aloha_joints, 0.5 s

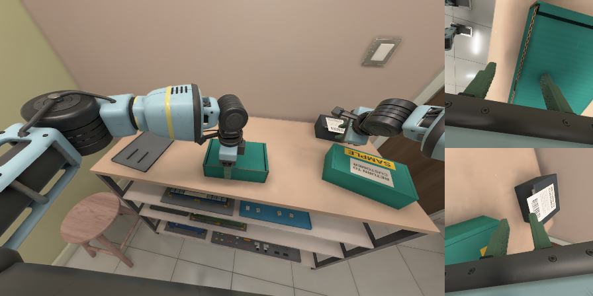R joints 135 53 -122 92 59 -49 -18, 677 -396 131, 68 -16 -72, 68 -23 69, 32. L joints 119 14 -97 88 93 -83 -19, 510 18 81, 2 -1 -100, 100 -4 2, 70. Torso joints 419. Base. Head 6 44. Camera 188 8 480, 71 7 -70, 10 -99 0
[2.077, 0.245, -1.693, 1.534, 1.617, -1.455, -0.328, 0.64, 2.352, 0.928, -2.129, 1.600, 1.035, -0.849, -0.313, 0.29, 0.419, 0.000, 0.000, 0.000, 0.100, 0.774]

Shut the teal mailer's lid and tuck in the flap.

[2.069, 0.244, -1.696, 1.526, 1.622, -1.455, -0.336, 0.63, 2.314, 0.895, -2.126, 1.436, 1.086, -0.781, -0.464, 0.29, 0.419, 0.000, 0.000, 0.000, 0.100, 0.772]
